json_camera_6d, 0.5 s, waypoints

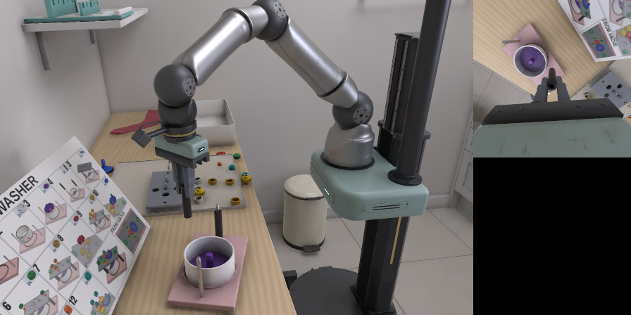R -109 68 770, 3 91 42, -78 -24 57, 16. Base. Camera 1372, -3 -91 -42
{"arm": {"position": [-0.109, 0.068, 0.770], "rotation": [-0.622, 0.348, -0.702, -0.783, -0.243, 0.573], "gripper": 0.016}, "base": [0.000, 0.000, 0.000]}

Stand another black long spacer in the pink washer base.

{"arm": {"position": [-0.073, 0.122, 0.651], "rotation": [-0.603, 0.348, -0.718, -0.797, -0.238, 0.555], "gripper": 0.000}, "base": [0.000, 0.000, 0.000]}
